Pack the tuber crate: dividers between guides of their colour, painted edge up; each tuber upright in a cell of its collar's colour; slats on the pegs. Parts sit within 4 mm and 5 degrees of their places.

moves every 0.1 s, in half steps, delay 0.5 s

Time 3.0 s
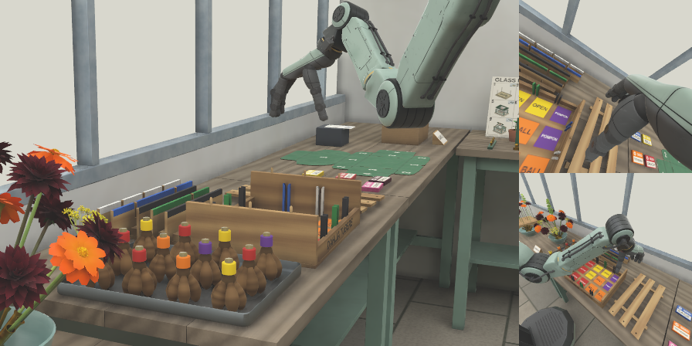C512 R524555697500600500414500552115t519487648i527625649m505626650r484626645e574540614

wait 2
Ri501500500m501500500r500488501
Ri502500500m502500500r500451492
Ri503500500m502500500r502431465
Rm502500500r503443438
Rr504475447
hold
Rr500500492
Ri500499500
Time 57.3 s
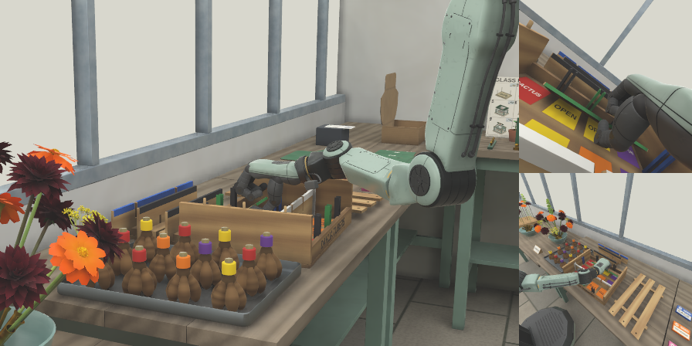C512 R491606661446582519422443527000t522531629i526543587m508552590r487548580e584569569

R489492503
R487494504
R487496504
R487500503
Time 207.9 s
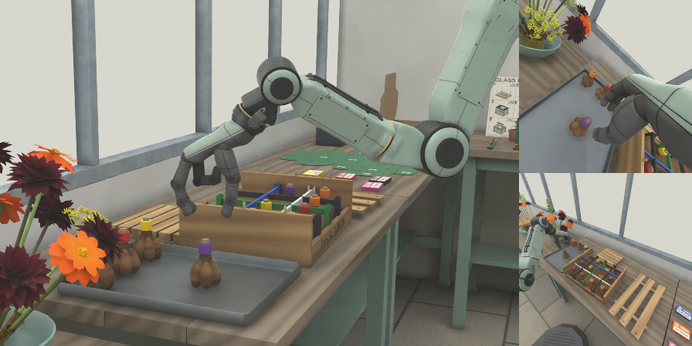C512 R477583565500600500403500526051t520521649i531591650m508591650r487549580e584558585

R498550486t500505500i500495500m500495500
R499552488t500505500i500495500m500495500
R501548494t500505500i500495500m500495500
R501538498t500506500i500495500m500495500
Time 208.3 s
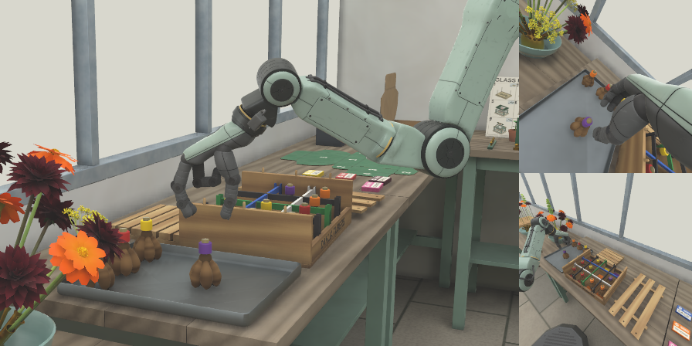C512 R477585564500600500403500526045t520524649i531588650m508588650r487549580e584558585

R502524501t500506499i500495500m500495500
R500512500t500506499i500495500m500495500
Rt499505500i500495500m500495500
R500500500i500495500m500495500
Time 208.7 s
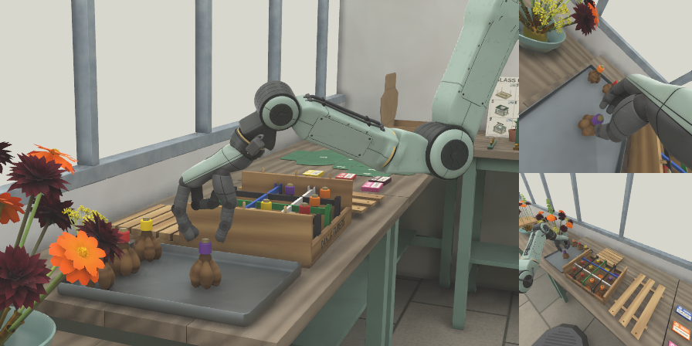C512 R477596561500600500403500526032t520530649i531582650m508582650r487549580e586559585

Rt500499500i500495500m500495500
Rt500502499i500499499m500499499
Rt501508498i499498499m500498498r500500498
Rt501513497i499497499m500497498r500500496
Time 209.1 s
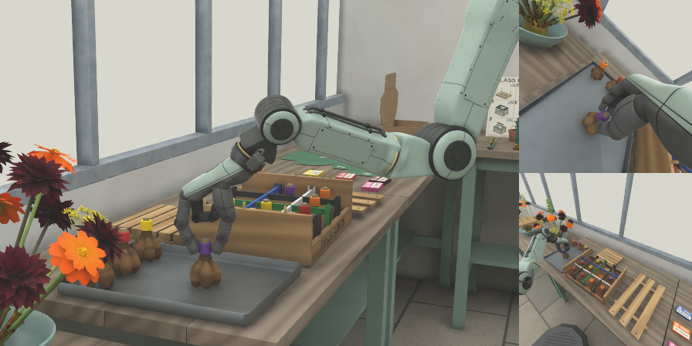C512 R477600561500600500403500526019t520537649i531575650m508575650r487549580e587559585

R500498500t501512497i499495499m499495498
Rt501511497m499494498r500500497
R500496500t501511497i499494498r500500497
R500490500r500500497
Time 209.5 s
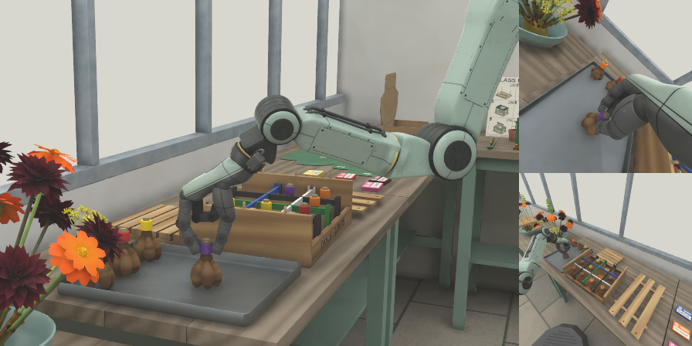C512 R477600561500600500403500526017t519537649i531573650m508574650r487549579e587559585

R500476500r500500497
R500458500r500501497
R500432500
R499408502r500501497
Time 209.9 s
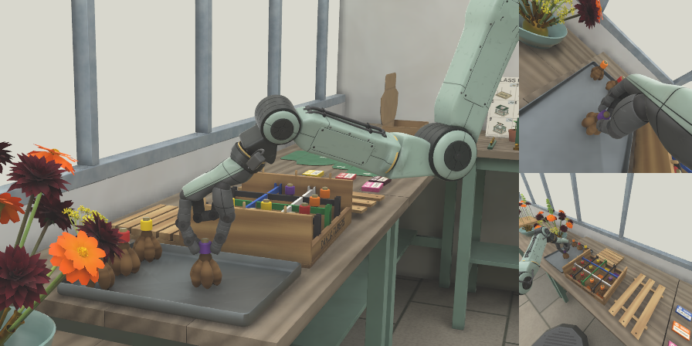C512 R477599561500600500403500526015t520539648i531574650m508573650r487549574e587559585

R502398514
R504400536
R510422564r500502499
R514450591
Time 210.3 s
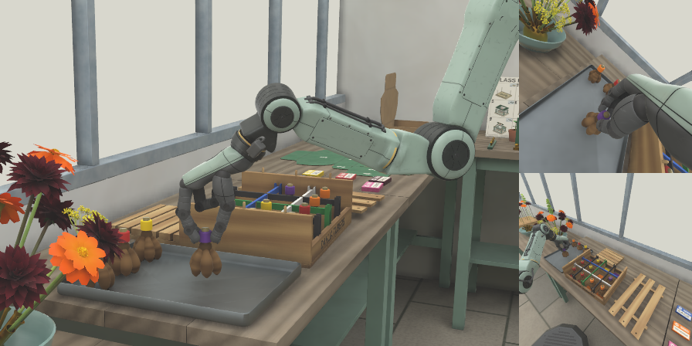C512 R477590561499600500403499526015t520539649i531573650m508573650r487550571e586559584

R517476606
R517492610
R517498610501500498500
R517502610
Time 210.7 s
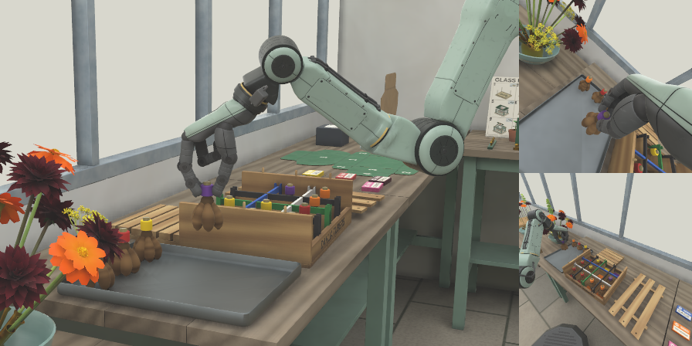C512 R478570569499600500403499526015t520539649i531573650m508573650r487551568e580557585

R518500608
R518500608500500500500
R517500610
R517500610
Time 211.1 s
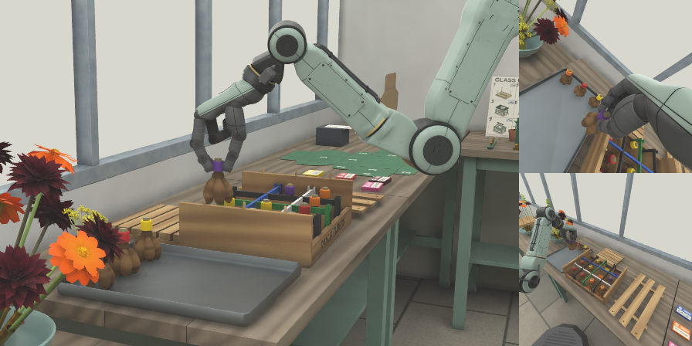C512 R482567592500600500403500525015t520539649i531573650m508573650r487552568e583559594

R518500608
R518500608
R518500608
R518500608
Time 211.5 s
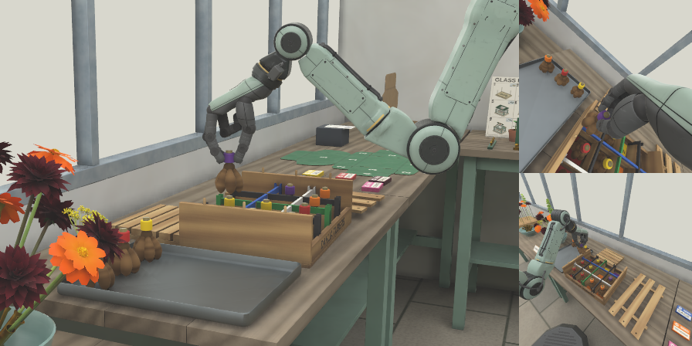C512 R486567617500600499403500525015t520539649i531573650m508573650r487552568e586559602

R518500608
R518500608
R518500608t500511497
R518498608
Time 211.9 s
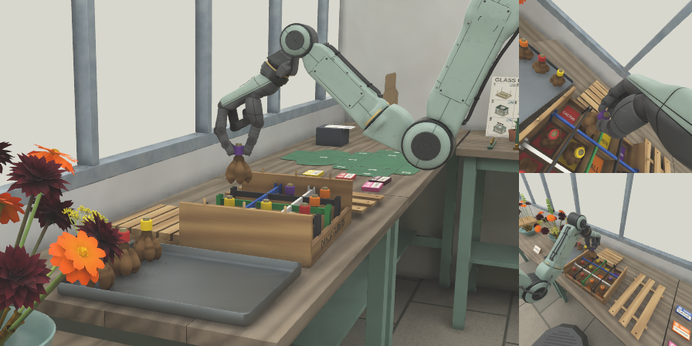C512 R491567641500600499403500525015t520539649i531573650m508573650r487552568e586558610

R516506603
R514522591
R511532562
R505536530
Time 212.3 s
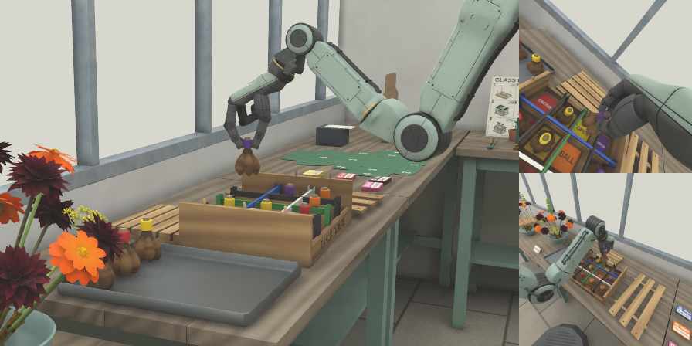C512 R495567665500600499403500525015t519539649i531573650m508573650r487552568e585556621

R503528508
R500514500
R500502500502498501500
hold
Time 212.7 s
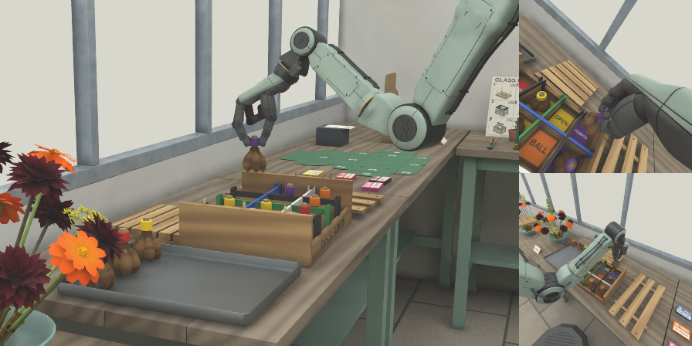C512 R498571684500600499403501525015t519539649i531573650m508573650r487552568e584553629

hold
R502518496
R505542496
R505566496
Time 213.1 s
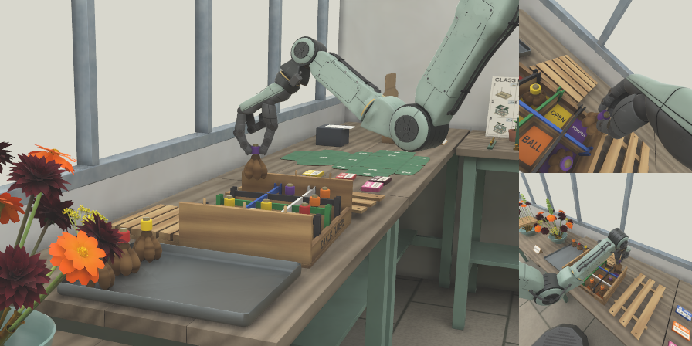C512 R498575685500600500403500525015t519539649i531573650m508573650r487552568e585554629

R503580499
R500576500
R500560500
R500538500
